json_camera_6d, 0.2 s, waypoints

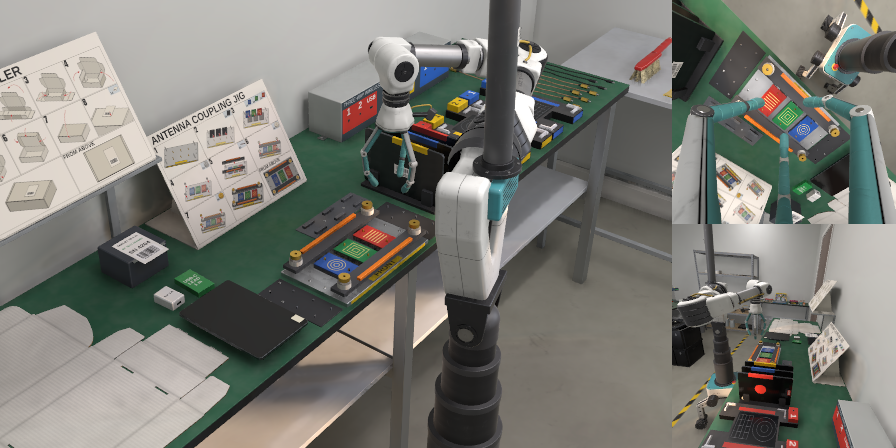R 133 -100 2276, 0 84 55, -43 49 -75, 68, tips 0 -40 199, 35 19 199, -35 20 199. Base. Camera 1368, 0 -84 -55
{"arm": {"position": [0.133, -0.100, 2.276], "rotation": [0.903, 0.234, -0.361, -0.430, 0.495, -0.755], "gripper": 0.068, "thumb": [0.000, -0.040, 0.199], "index": [0.035, 0.019, 0.199], "middle": [-0.035, 0.020, 0.199]}, "base": [0.000, 0.000, 0.000]}

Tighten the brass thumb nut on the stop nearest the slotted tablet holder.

{"done": true}
